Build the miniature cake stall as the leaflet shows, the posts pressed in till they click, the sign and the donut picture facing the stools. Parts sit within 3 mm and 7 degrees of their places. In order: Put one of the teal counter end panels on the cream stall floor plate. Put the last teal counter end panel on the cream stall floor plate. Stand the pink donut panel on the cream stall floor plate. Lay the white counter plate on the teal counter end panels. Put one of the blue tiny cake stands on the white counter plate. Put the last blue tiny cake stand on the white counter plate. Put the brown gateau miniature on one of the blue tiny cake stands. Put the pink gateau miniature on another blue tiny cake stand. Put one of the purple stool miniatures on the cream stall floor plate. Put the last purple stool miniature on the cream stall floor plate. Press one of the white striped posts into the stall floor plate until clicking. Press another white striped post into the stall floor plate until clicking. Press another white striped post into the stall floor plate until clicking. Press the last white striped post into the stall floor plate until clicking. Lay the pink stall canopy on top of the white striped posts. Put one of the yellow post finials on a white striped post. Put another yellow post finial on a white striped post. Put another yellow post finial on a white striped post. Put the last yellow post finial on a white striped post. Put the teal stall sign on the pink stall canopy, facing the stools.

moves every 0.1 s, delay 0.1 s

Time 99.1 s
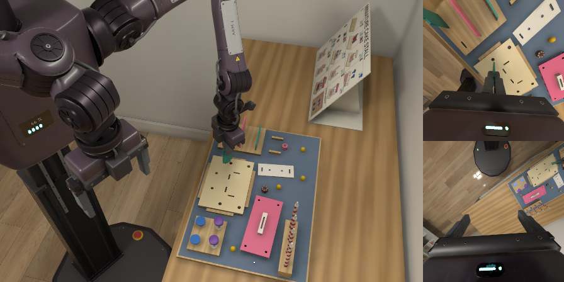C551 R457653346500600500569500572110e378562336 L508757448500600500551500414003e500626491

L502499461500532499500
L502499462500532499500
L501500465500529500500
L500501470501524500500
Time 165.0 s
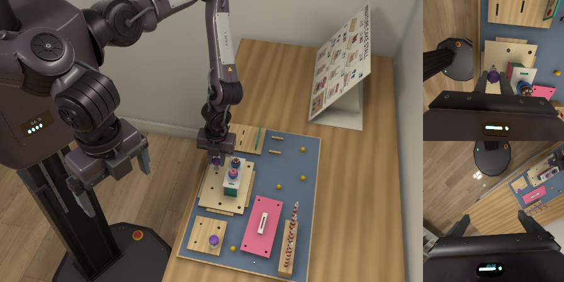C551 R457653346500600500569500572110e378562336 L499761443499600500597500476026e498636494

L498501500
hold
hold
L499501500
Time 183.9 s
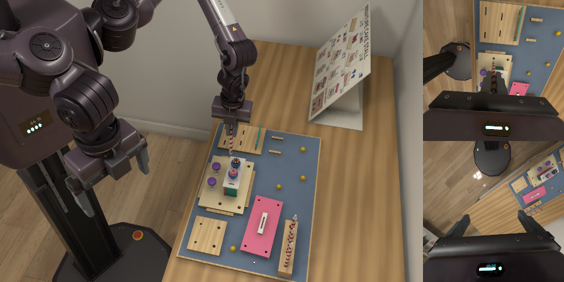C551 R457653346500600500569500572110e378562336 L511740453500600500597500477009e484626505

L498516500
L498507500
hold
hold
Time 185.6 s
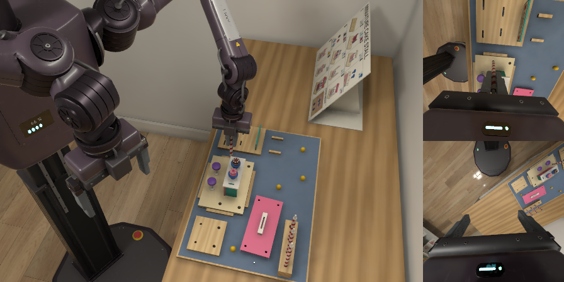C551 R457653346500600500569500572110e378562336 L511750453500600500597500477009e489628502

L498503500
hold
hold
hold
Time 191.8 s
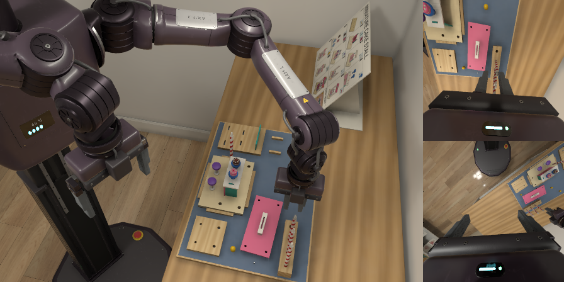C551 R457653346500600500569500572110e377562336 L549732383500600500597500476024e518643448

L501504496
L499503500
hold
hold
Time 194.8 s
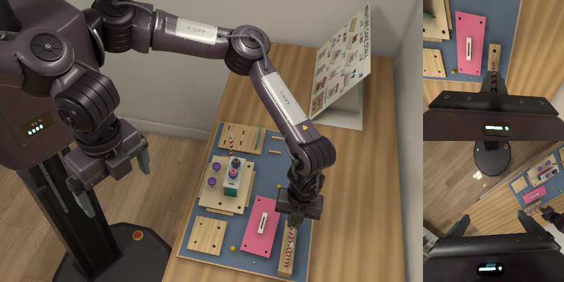C551 R457653346500600500569500572110e378562336 L550748381500600500597500476009e517649441

L496486507
L493491516
L489494527
L485497537
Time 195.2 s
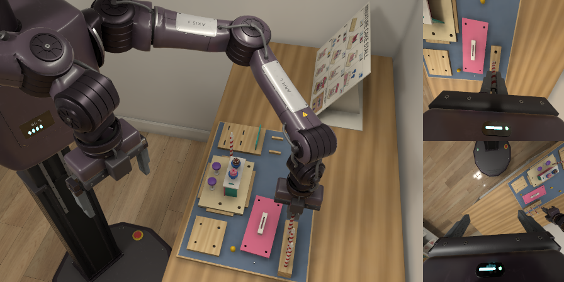C551 R457653346500600500569500572110e378562336 L549741385500600500597500476009e517646447

L483499543
L482501546
L481502545
L482503545
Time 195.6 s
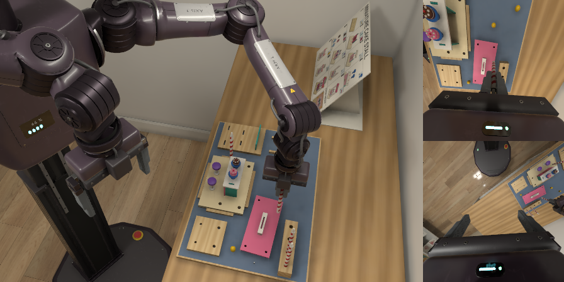C551 R457653346500600500569500572110e378562336 L543741403500600500597500476009e514644465

L482504545
L482504545
L482503545
L482503546
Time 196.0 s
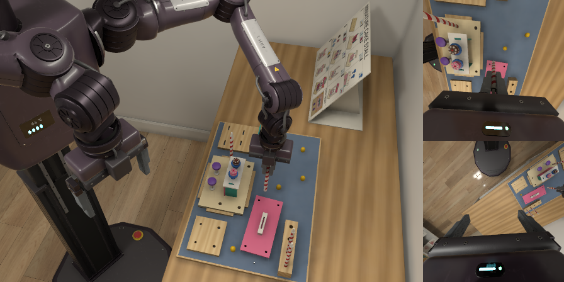C551 R457653346500600500569500572110e378562336 L535743423500600500597500476009e507640482

L482504545
L484504540
L487504534
L490506523
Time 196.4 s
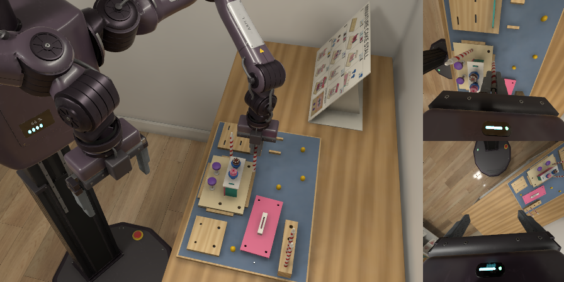C551 R457653346500600500569500572110e378562336 L528745442500600500597500476009e497633495

L494507513
L497506505
L499504501
hold
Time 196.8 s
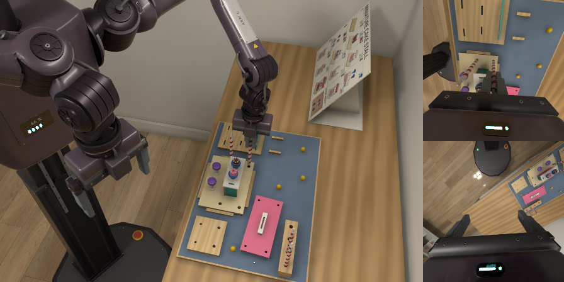C551 R457653346500600500569500572110e378562336 L526748449500600500597500476009e494631498

hold
hold
L498501500
L498503500
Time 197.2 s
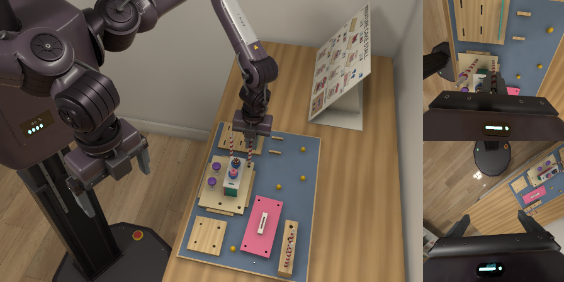C551 R457653346500600500569500572110e378562336 L526749449500600500597500476009e494631497

L498503500
L499502500
L499503500
L499503500
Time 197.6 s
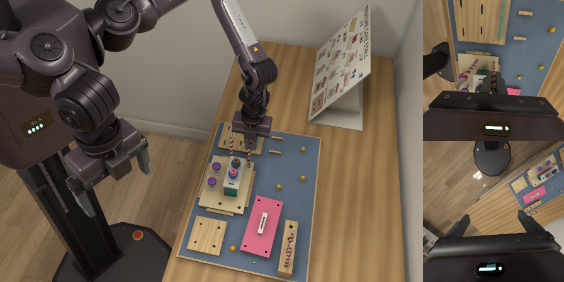C551 R457653346500600500569500572110e378562336 L526750449500600500597500476009e495632497

hold
hold
hold
L498501500
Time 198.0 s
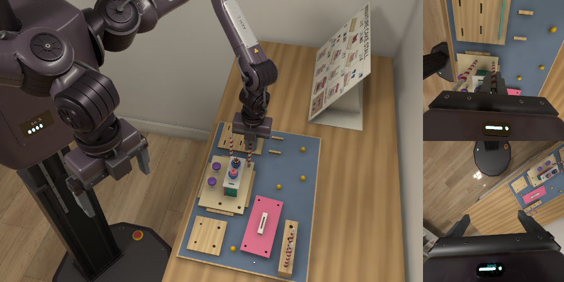C551 R457653346500600500569500572110e378562336 L526751449500600500597500476009e495632497

L498502500
L498502500
L499502500
L499503500
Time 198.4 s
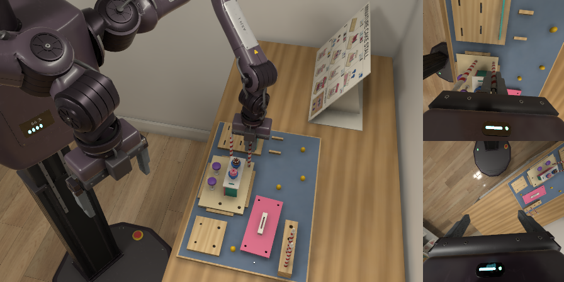C551 R457653346500600500569500572110e378562336 L526752449500600500597500476009e496632496

L498503500
L498505500
L499506500
L499506500
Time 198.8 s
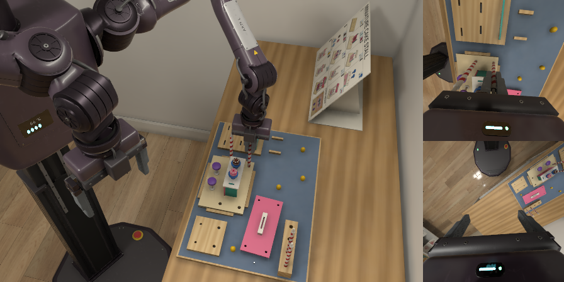C551 R457653346500600500569500572110e378562336 L526753449500600500597500476009e496633496

hold
hold
L498502501
L498498501
hold
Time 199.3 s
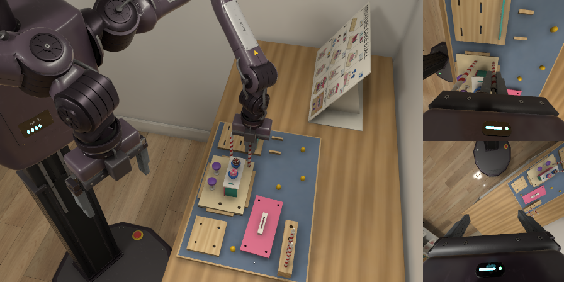C551 R457653346500600500569500572110e378562336 L526753449500600500597500476009e496633496

L498497500
hold
hold
hold
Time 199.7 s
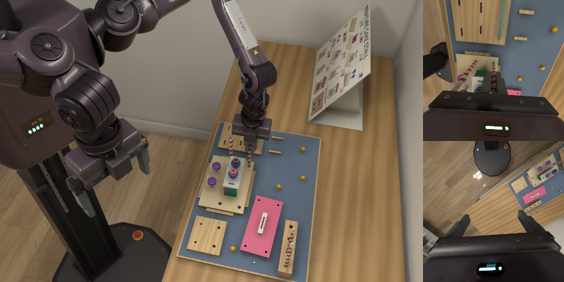C551 R457653346500600500569500572110e378562336 L526752449500600500597500477009e496632496

hold
L499500500
L499500500500500500512
hold
hold
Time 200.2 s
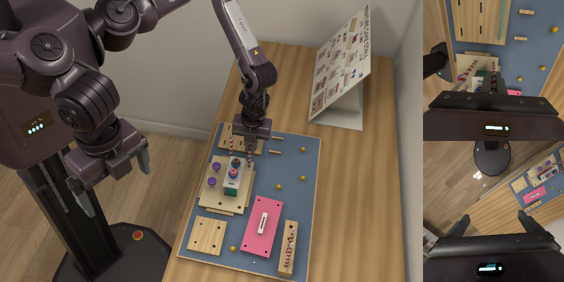C551 R457653346500600500569500572110e378562336 L526753449500600500597500477009e496633496

L499499500500500500500
hold
hold
hold
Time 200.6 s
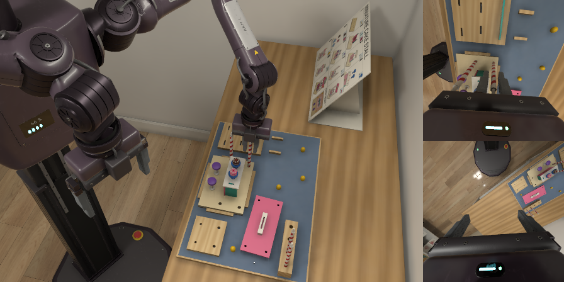C551 R457653346500600500569500572110e378562336 L526753449500600500597500477021e496633496

hold
L498493500
L498484500
L498473500
L498467500e488493511
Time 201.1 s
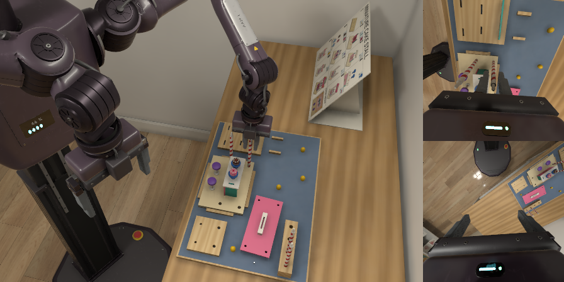C551 R457653346500600500569500572110e378562336 L526748449500600500597500477021e495631497

L499466500e489495510
L498470500e490496508
L499478498
L500487496
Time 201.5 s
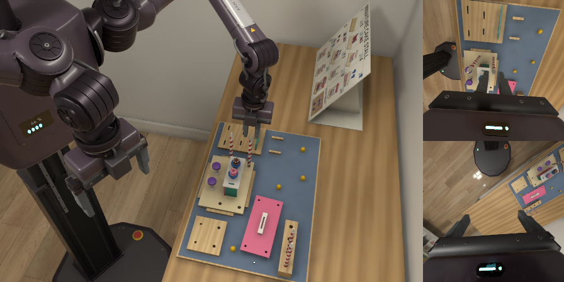C551 R457653346500600500569500572110e378562336 L525734449500600500597500477021e489628502

L503493487
L506497476
L508499466
L510499458
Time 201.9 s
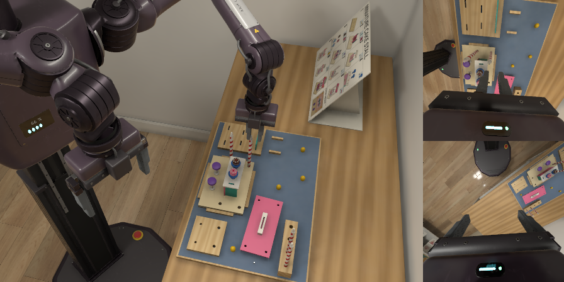C551 R457653346500600500569500572110e378562336 L528732441500600500597500477021e492630499

L512499455
L512499454500500500503
L511499454
L512499454e524509460
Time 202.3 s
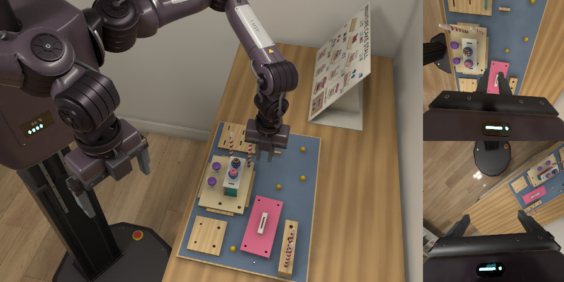C551 R457653346500600500569500572110e378562336 L534732422500600500597500477021e504636486

L512499454e521507459
L512499454
L511500454
L512499454
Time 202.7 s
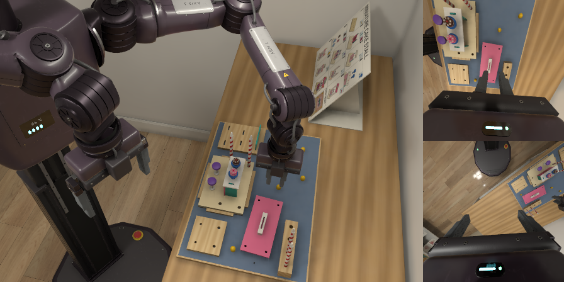C551 R457653346500600500569500572110e378562336 L540732399499600500597501477024e515642464

L511499454e510501452
L511499455e507497451
L511499459
L509500465
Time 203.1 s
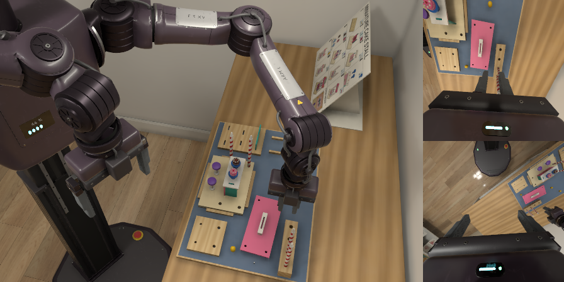C551 R457653346500600500569500572110e378562336 L546732379500600500597500476024e518642443

L505501476
L502502487
L500503496
L499503500
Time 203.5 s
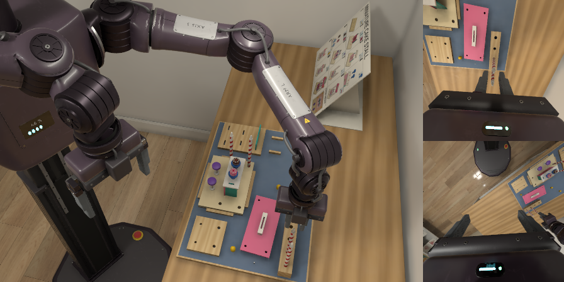C551 R457653346500600500569500572110e378562336 L548734372500600500597500476024e517643435

hold
hold
hold
L498499500
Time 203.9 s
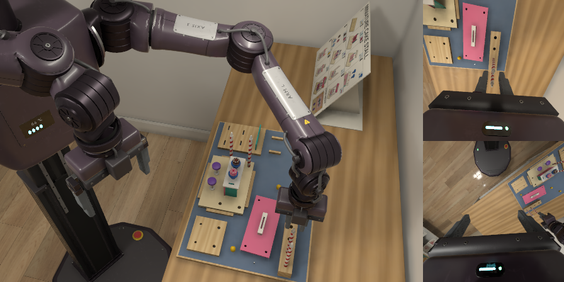C551 R457653346500600500569500572110e378562336 L548734372500600500597500476024e517643435

hold
L498503501
L498510501
L499518500
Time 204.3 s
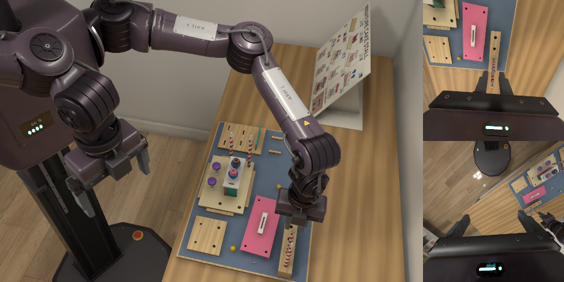C551 R457653346500600500569500572110e378562336 L548737372500600500597500476024e517644435

L499524500
L498527501
L498528500
L499523500
